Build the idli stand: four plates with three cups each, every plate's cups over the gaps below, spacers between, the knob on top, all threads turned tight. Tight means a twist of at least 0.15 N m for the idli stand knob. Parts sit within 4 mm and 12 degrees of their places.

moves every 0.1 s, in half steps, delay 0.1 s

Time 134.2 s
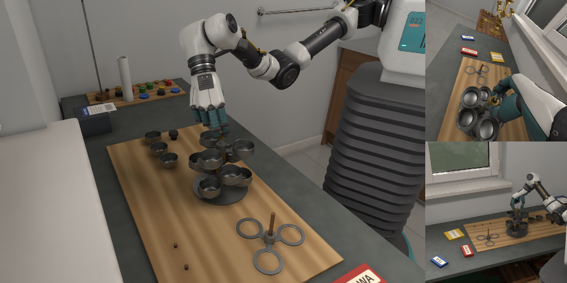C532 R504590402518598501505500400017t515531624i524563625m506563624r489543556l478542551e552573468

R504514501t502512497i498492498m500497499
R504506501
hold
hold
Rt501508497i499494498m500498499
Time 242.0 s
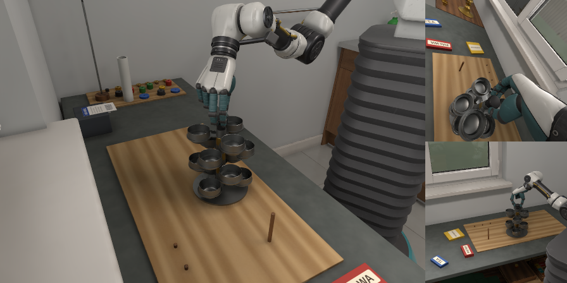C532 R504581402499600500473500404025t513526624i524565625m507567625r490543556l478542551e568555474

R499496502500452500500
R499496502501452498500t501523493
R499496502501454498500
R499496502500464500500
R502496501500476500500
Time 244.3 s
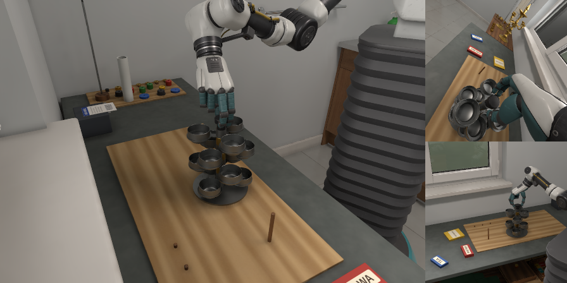C532 R504580402500600500523500403041t515519625i523575626m507575626r490540565l479539559e560544470

R508468503499500502500
R515466506498500506500
R525464514497502510500
R534462518494504515500
R540470523491504518500
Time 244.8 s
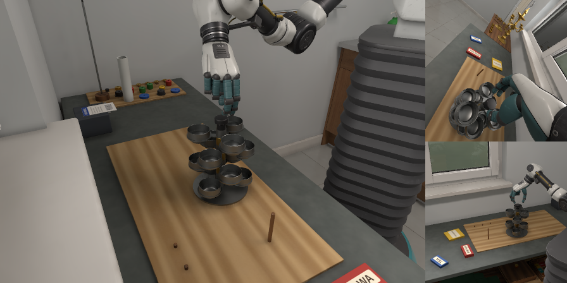C532 R507572404494600498522499402041t515519625i523575626m507575626r490540566l479539560e561547473

R544484528488506519500
R548504533483508520500
R553526540480508520500
R553546542478504519500
R549562542478502516500
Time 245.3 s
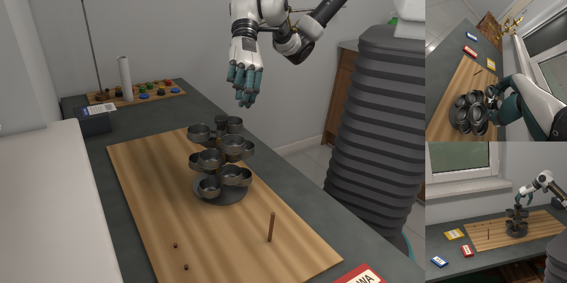C532 R518573412476596485517489402041t515519625i523575626m507575626r490540566l479539560e568561494

R541578538478502513500
R536590535479502512500
R530594530483500510500
R524596525486500509500
R516590519490500507500
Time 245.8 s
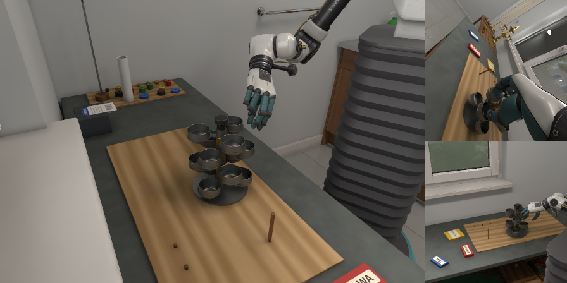C532 R527596421465588468518473405041t515519625i523575626m507575626r490540566l479539560e583569521

R511582516494500505500
R504564511496500505500
R502546507
R502528504
hold
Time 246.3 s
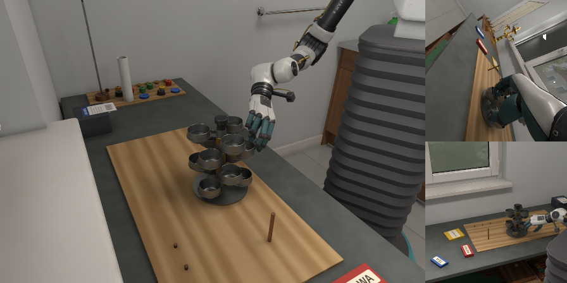C532 R529614425462585464519469407041t515519625i523575626m507575626r490540566l479539560e591572524

R503500500
hold
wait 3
R501498496
hold
hold
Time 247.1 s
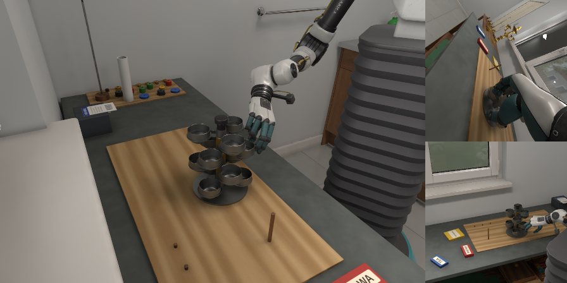C532 R529615424462585464519469407041t515519625i523575626m507575626r490540566l479539560e592572524

R501496498
hold
R500498497
R492500494
R483502492
R479504492498498499500
R482504491
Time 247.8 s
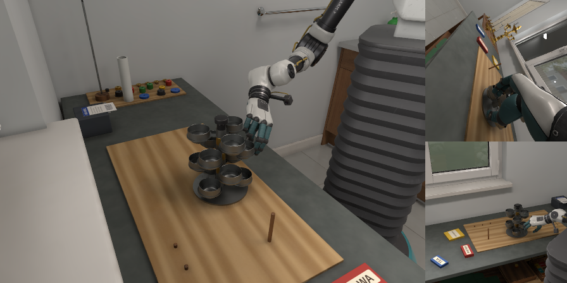C532 R526615423462585464519469407041t515519625i523575626m507575626r490540566l479539560e591572522

R486502495
R492500497
R496498499
R497496500
R496496499
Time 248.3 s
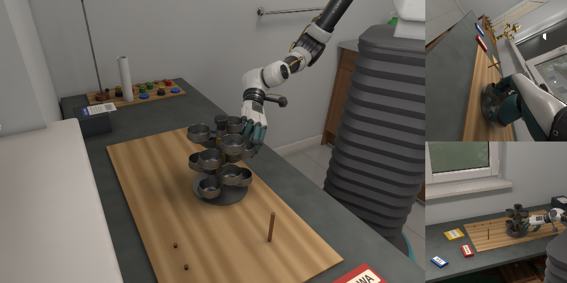C532 R523616423463585463519469407041t515519625i523575626m507575626r490540566l479539560e588571520

R496498499
R496498499
hold
R498496499m499500500
hold
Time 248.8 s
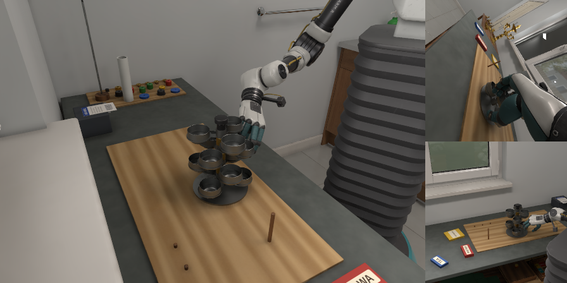C532 R522616423463585463519469407041t515519625i523575626m507574625r490540566l479539560e587571520

hold
hold
hold
R498496499
hold
R498496499
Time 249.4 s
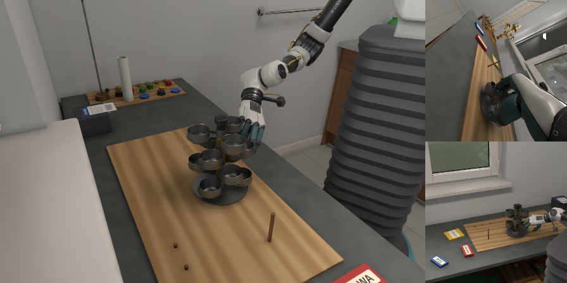C532 R522616423463585464519469407040t515519625i523575626m506574625r490540566l479539560e586571520

Rm499502500
hold
hold
R514490498502502501500m500503501
R528482499503502502500
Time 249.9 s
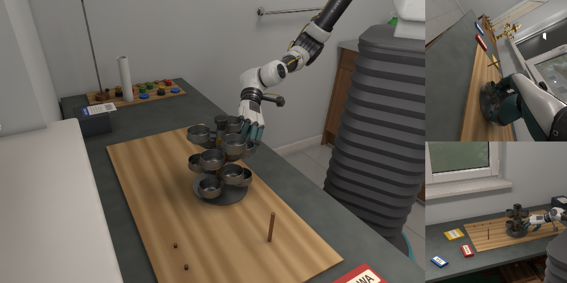C532 R521616423463585464519469407040t515519625i523575626m506573625r490540566l479539560e586570520

R537476498507504500500
R534470495510506500500m500499500
R527464490513506500500
R520462487514506501500
R510462480516508502500
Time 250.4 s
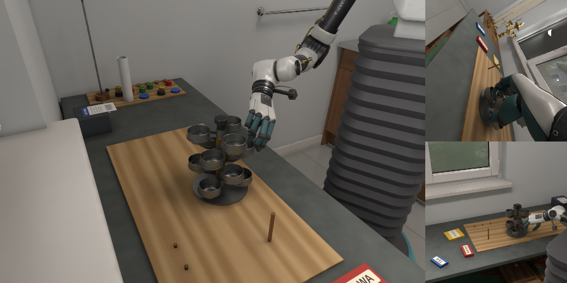C532 R529610422461587471516475404041t515519625i523575626m506575626r490540566l479539560e593573520

R502466477516508502500
R494478478513506500500
R488490479
R491496486503500500500
R494498491502500501500
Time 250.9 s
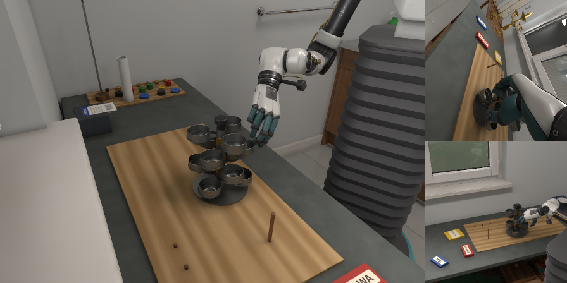C532 R528604418459590483511486402041t515519625i523575626m506575626r490540566l479539560e594575508

R496498495
R499496494
R500496493
R500498493
R499498494
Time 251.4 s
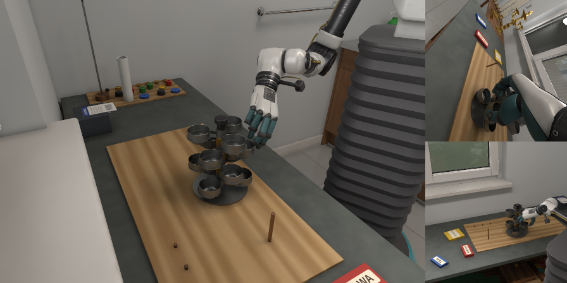C532 R527604416459590484511487401041t515519625i523575626m506574626r490540566l479539560e594575505

R498498493
Rm500501500
hold
hold
R500496500m500501500
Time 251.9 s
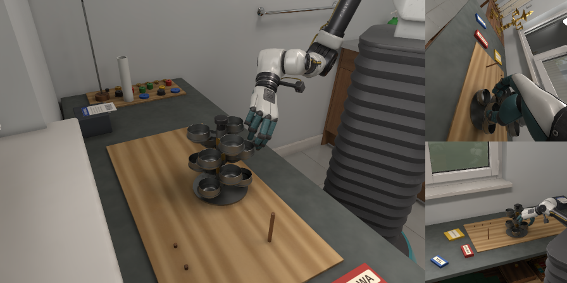C532 R527604415459590484511487401040t515519625i523575626m506574625r490540566l479539560e594575504

R502496501
R510490510
R517482520
R519474524
R515466524
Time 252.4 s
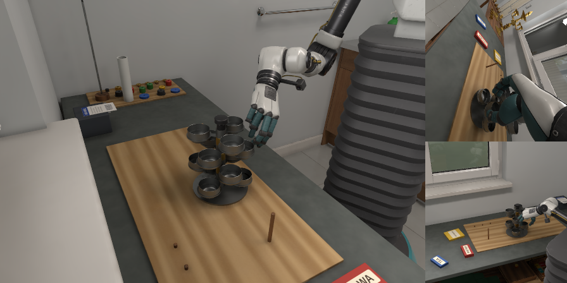C532 R528602417459590484511487401041t515519625i523575626m506575625r490540566l479539560e594575507

R506460519
R496460512
R483468502
R475480496
R478490493
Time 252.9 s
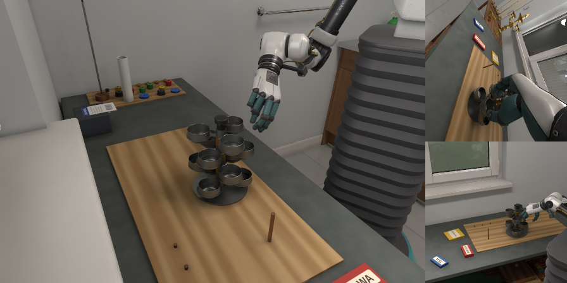C532 R528594421459590484511487401041t515519625i523575626m506575625r490540566l479539560e590573512

R486498495
R492498497
R494496501
R494496501
R496498502
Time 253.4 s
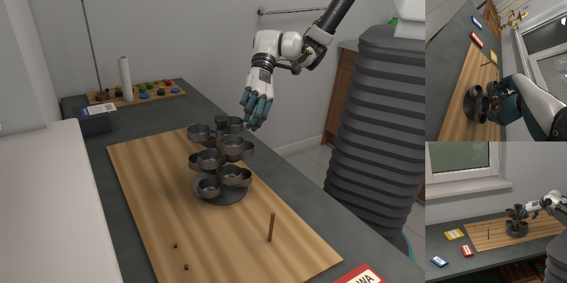C532 R523593421459590484511487401041t515519625i523575626m506575625r490540566l479539560e586572512

R497498500
R497498500
hold
hold
hold
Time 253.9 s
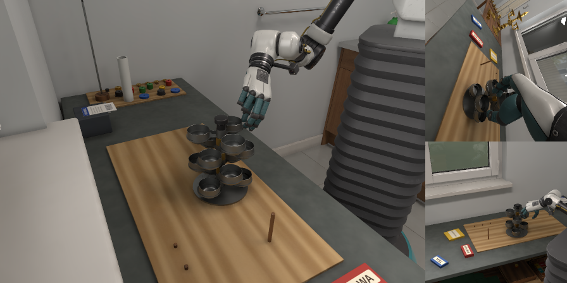C532 R522593421459590484511487401041t515519625i523575626m507575625r490540566l479539560e585571512

hold
Rt500501500i500499500m500499500
R516494499
R527492500
R524486495501498498500
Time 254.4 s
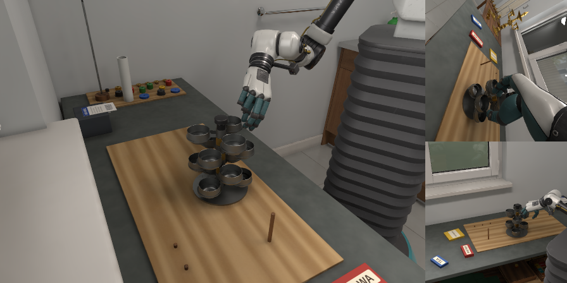C532 R523593421459590484511487401040t515519625i523574626m506574625r490540566l479539560e586572512

R508478489502498497500
R496472482504496495500
R490470477506494492500
R482466471509492492500
R477462468510490490500
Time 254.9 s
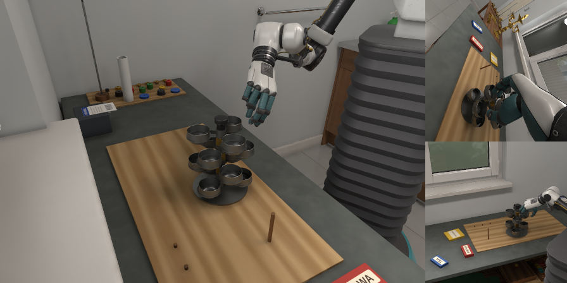C532 R525588418463592485514489401039t515520625i523574626m506574625r490540566l479539560e583571507

R474462468510490487500
R470462473510490487500
R469464474508488486500
R471466476508488486500
R470470477508486486500
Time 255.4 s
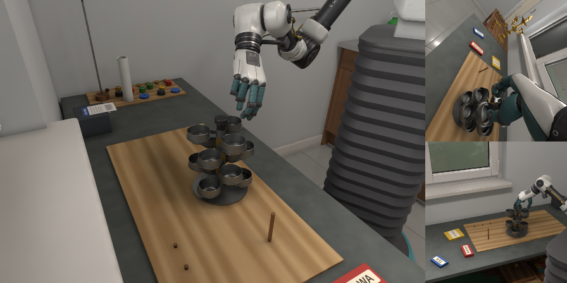C532 R517579410474596490522496403039t515520625i523574626m506574625r490540566l479539560e572563491

R467474478508486486500
R470480480508486486500
R473484482506484485500
R476490485505484486500
R477494488507484488500
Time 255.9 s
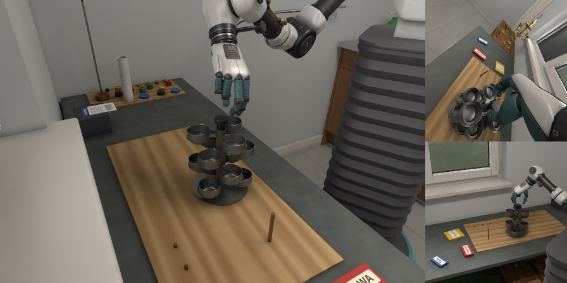C532 R509574405489599495535499406039t515520625i523574626m506574625r490540566l479539560e562550476

R480500487507482488500
R483502490506482489500
R492510494505488494500
R500518500
R503522502
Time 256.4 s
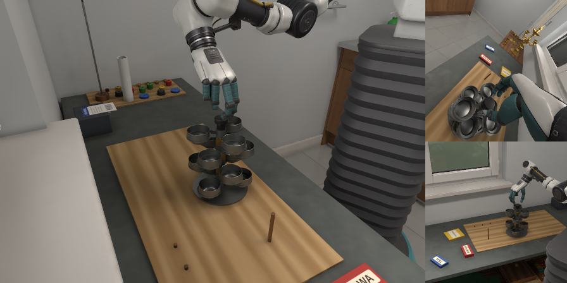C532 R504575402500600499548499412039t515520625i523574626m506574625r490540566l479539560e556533463

R503522502
R504512501
hold
hold
hold
hold
